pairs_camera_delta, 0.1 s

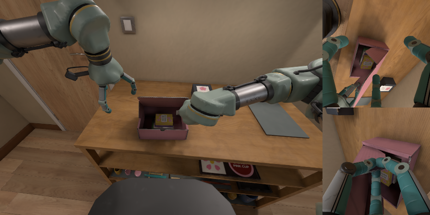R 112 28 548, 2 11 99, -54 84 -9, 0, tips 0 -7 146, 6 2 146, -9 5 146. L -164 -44 455, -4 57 82, -76 -55 34, 110, tips 0 63 146, 55 -31 147, -54 -32 147. Base. Head 1 42. Camera 528, 0 -74 -67

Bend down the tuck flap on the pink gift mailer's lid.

R: position x=+0 y=+0 z=+1 rotation rx=-0.1 ry=+0.0 rz=+0.0 grip=+1 thumb thumb_x=+0 thumb_y=+11 thumb_z=-6 index index_x=-16 index_y=-8 index_z=-11 middle middle_x=+16 middle_y=-9 middle_z=-10 | L: position x=+59 y=-11 z=-16 rotation rx=-9.1 ry=-3.1 rz=-5.5 grip=+1 thumb thumb_x=+0 thumb_y=+0 thumb_z=+1 index index_x=+0 index_y=-1 index_z=+1 middle middle_x=+0 middle_y=+0 middle_z=+0 | base forward=+0 left=+0 turn_left=+0.0 | head pan=-0.1 tilt=+0.0
